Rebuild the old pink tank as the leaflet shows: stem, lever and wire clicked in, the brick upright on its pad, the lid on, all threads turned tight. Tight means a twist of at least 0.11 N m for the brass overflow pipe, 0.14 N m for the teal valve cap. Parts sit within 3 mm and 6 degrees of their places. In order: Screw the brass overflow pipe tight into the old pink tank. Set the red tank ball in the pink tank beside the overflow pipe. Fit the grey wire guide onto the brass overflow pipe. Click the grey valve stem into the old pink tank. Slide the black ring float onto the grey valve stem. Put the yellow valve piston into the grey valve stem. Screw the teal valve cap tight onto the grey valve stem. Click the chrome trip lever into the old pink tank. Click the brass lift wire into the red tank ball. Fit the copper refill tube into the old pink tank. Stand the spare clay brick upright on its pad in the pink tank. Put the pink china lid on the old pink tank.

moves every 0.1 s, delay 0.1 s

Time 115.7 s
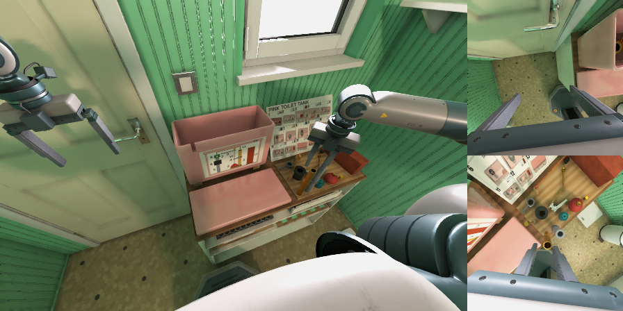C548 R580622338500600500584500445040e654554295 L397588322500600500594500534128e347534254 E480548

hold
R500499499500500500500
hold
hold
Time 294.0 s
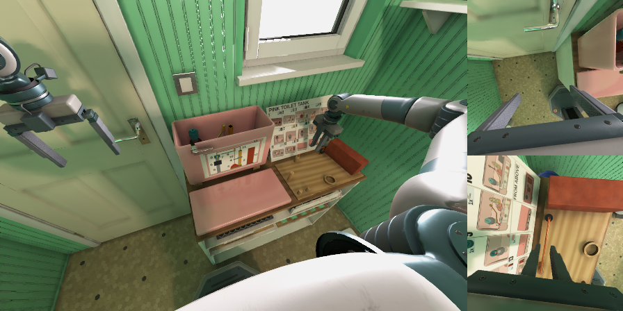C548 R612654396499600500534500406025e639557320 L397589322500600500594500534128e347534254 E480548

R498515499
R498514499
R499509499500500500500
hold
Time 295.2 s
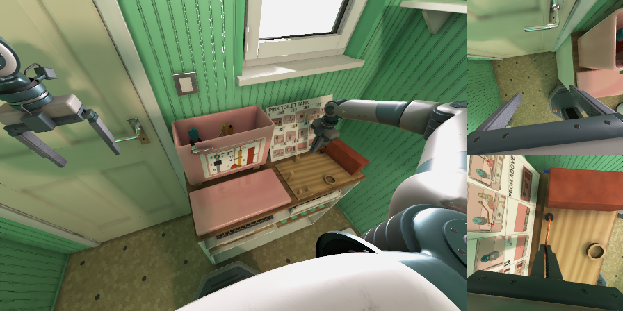C548 R611659395500600500533500406004e637558321 L397589322500600500594500534128e347534254 E480548

R500474499
R500469499
R500472499
R499478499
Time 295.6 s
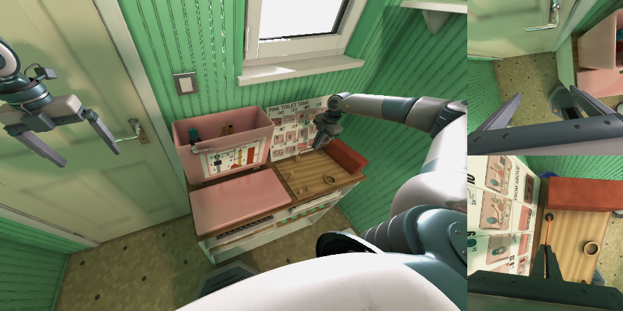C548 R611650396500600500533500406004e639556319 L397589322500600500594500534128e347534254 E480548

R499487499
hold
hold
R500498498
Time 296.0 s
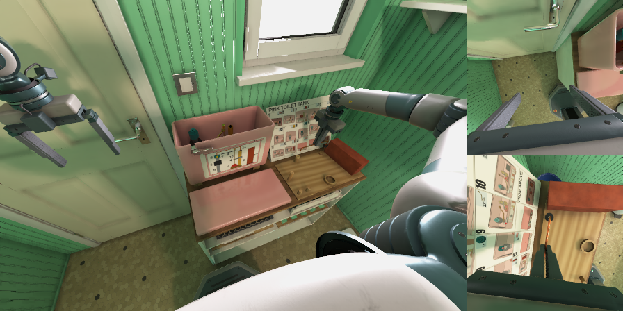C548 R611647396500600500533500406004e640555319 L397589322500600500594500534128e347534254 E480548

hold
R500496498
R500487499
R499474499e501491499
R499456499e502486497 Le501498502
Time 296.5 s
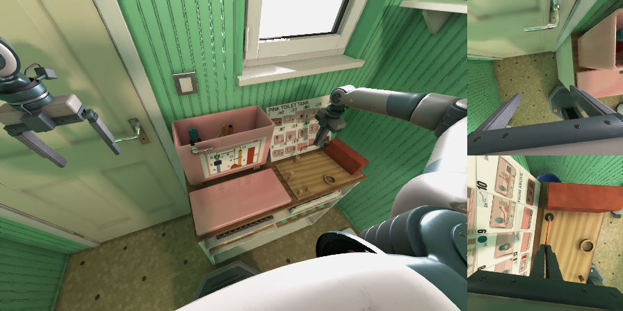C548 R611644396500600500533500406004e640555318 L397589322500600500594500534128e347534254 E480548

R498441499
R494431498
R488425498
R476426498
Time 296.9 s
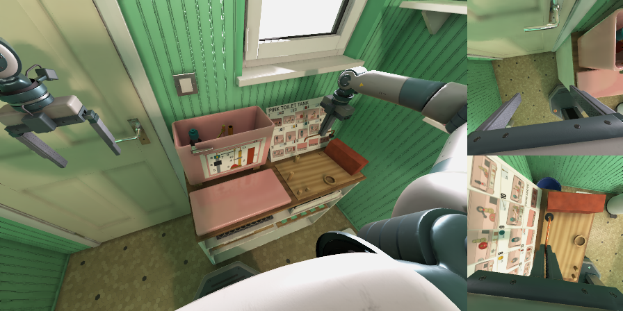C548 R610623396500600501533501406004e642549316 L397589322500600500594500534128e347534254 E480548

R464430497
R451439496e482479519
R440449495e477477523
R432461495e473478526
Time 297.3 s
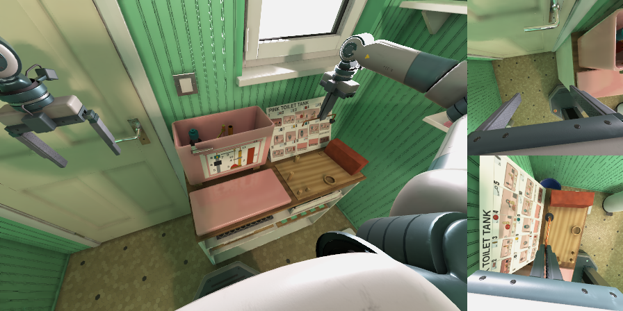C548 R595601395500600500533500406004e637542321 L397589322500600500594500534128e347534254 E480548

R426472494e469479528
R423481494
R421486494500500501500
R421488494
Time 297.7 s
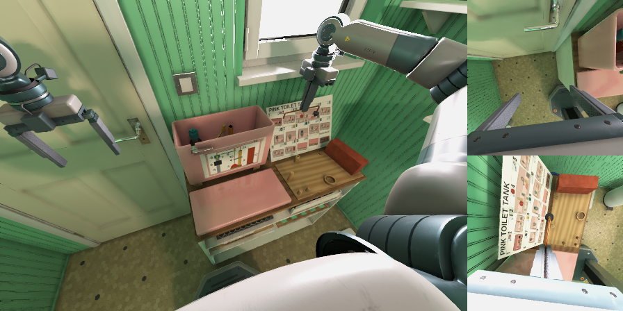C548 R569593394501600500533500406004e626535331 L397589322500600500594500534128e348534254 E480548

R421489493
R421489494e450484531
R421489494
R421489494
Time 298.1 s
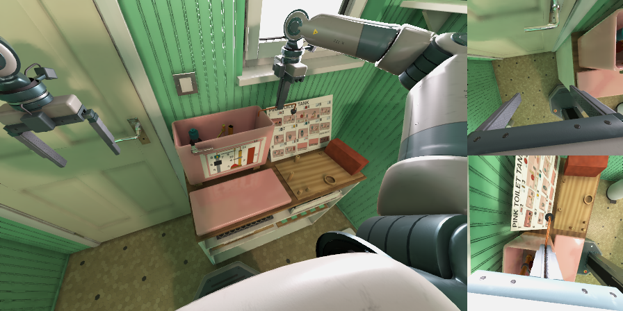C548 R542589392500600500533500406004e610530341 L397589322500600500594500534128e348534254 E480548

R421489494
R421489494
R422489494e435487520
R422491494e432488517
